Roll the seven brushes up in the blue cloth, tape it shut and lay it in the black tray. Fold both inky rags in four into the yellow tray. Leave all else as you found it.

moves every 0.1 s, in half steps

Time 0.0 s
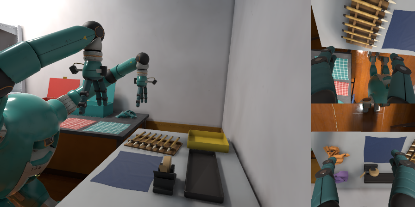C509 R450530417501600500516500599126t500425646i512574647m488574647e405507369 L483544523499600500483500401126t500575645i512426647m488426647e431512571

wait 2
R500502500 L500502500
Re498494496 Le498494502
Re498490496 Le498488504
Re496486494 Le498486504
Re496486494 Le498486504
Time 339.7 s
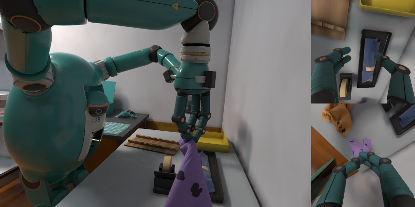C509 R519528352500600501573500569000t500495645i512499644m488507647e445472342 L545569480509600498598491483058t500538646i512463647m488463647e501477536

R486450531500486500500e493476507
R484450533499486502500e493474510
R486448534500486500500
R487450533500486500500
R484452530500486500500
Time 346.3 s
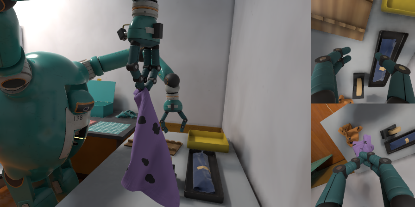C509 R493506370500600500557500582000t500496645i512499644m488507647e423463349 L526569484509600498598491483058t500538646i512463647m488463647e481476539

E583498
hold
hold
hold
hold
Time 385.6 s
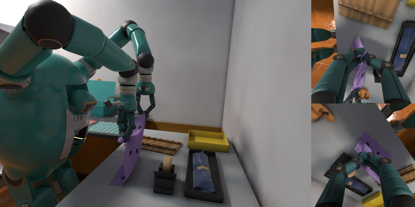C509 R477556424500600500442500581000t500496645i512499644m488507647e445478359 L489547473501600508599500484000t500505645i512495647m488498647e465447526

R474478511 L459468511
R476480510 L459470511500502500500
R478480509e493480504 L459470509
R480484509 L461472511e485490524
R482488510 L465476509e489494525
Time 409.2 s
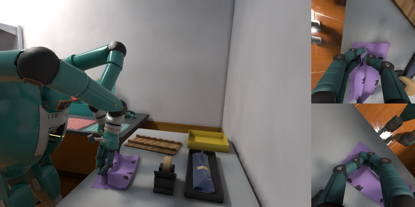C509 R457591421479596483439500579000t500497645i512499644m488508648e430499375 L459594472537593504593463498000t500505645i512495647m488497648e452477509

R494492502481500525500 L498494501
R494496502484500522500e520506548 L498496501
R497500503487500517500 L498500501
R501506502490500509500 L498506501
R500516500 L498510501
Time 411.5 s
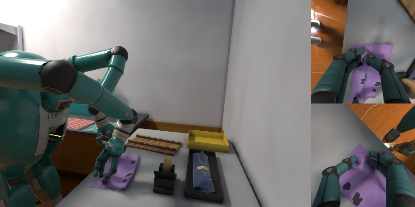C509 R456596421464589472439500579030t500476646i512522647m488523646e436506388 L458597473537593505593463498000t500505645i512495647m488497648e454482511

hold
R499500498
hold
R501500496
hold
R501500496
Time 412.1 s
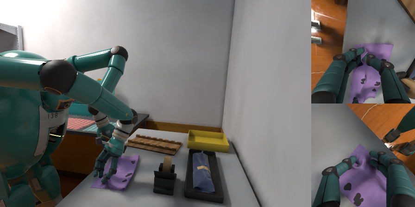C509 R457596420464589472439500579030t500476646i512522647m488523646e436506387 L458597473537593505593463498000t500505645i512495647m488497648e454482511

hold
R501500496
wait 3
R500500500
hold
hold
R499498498 Lt500489494i500509495m500510494
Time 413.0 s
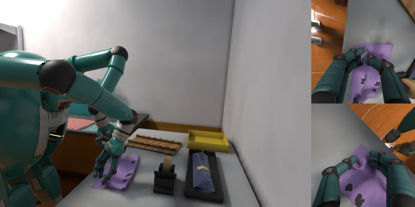C509 R457596420464589472439500579030t500476646i512522647m488523646e435506387 L458597473537593505593463498000t500505645i512495647m488497648e454482511

R499496498 Lt500501498i500498498m500498498
R502492499 L500498500t500515500i500486499m500485499
R502488499 Lt500520501i500482500m500480500
R502486499 L500498500t500519502i500483501m500481500
R501486497 L500496500t500509501i500491501m500489500
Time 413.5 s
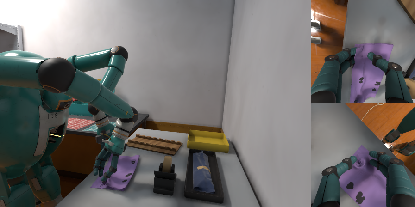C509 R457593419464589472439500579030t500476646i512522647m488523646e435505386 L458597473537593505593463498024t500522645i512480646m488481647e454482511

R501486497 Lm500496500
R501484497 L500496500
R501482497 L500494500
R502476493 L500490500
R502470487 L498486501
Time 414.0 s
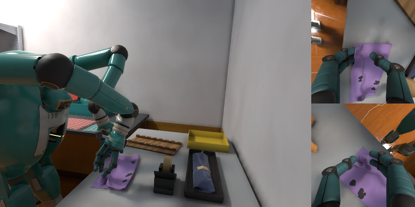C509 R457589418464589472439500579030t500476646i512522647m488523646e435502384 L458595473537593504593463498031t500525646i512477647m488476647e454481512

R503466482e492472484 L498480501
R501464479503502497500e489468478 L501476497499498503500
R503460476504504494500 L504472494497496505500
R502458474507508489500 L511464490496494508500
R499462473510510484500 L515462489496494512500
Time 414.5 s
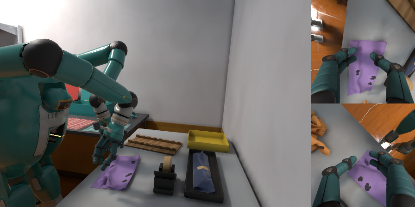C509 R458578413468592476442501581030t500476646i512522647m488523646e430494377 L459588472534594504594466501031t500525646i512477647m488476647e453475515

R501464470513512481500 L518460486496492514500
R499468473513510483500 L516464486496492512500e494478519
R499476479509508489500 L513472487495494510500e494482515
R500484487506506492500 L508482493498496507500
L504492499
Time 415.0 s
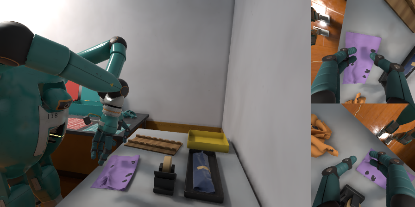C509 R458571407479597487449500586030t500476646i512522647m488523646e421487364 L462580468524597502597476508031t500525646i512477647m488476647e451470520

R499498498
hold
hold
R501498496 L501502497498496501500t500504500i500496500m500496500
R503496491501500497500 L502504493498488501500t500505500i500494500m500495500
R503494482 L503506489497480503500m500495500
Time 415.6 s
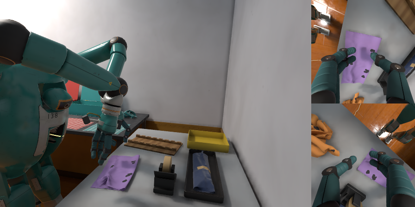C509 R458570406480597488449500586030t500476646i512522647m488523646e420487363 L463580468524597502596476512036t500528646i512474647m488474647e452470520

R503492476503500497500 L503508482496474506500
R501492472503500495500 L504510480496468506500
R503490472503500495500 L503512478495464504500
R503490470503500495500 L503512478495464504500
R505490469503500495500 L503510478496466506500
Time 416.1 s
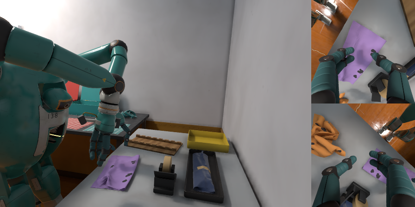C509 R459568398484598491449500586030t500476646i512522647m488523646e415486358 L463583462519598505589481541042t500530646i512471647m488471647e453475516

R505490469504500494500e477488482 L506510479496466506500
R503488470504500494500 L504512480495464504500
R503488470503500495500 L504512480495464504500
R505488469502500493500 L503510478496464506500
R505490471503500495500 L503512478496466506500
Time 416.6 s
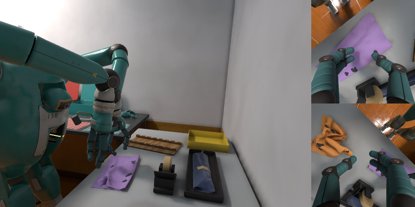C509 R460565391489599493449500586030t500476646i512522647m488523646e408484353 L464586457513599506574487566042t500530646i512471647m488471647e454480511

R503490472503500495500 L506512479495466504500
R503490470503500495500 L506512479493466504500e499512485
R503488470504500494500 L504510480494464506500
R503488470504500494500 L504510480496464506500
R503490470503500495500 L504512480495464504500
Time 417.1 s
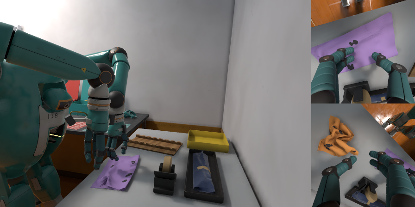C509 R461562382494600497449500586030t500476646i512522647m488523646e402483348 L465589451506600504546494589042t500530646i512471647m488471647e454485508

R503490470503500495500 L504512480495466504500
R505490471503500495500 L504512480496466506500
R503490472503500495500 L504510480496468506500
R502490474503500495500 L505508482495470504500
R502492480 L502506487496476501500
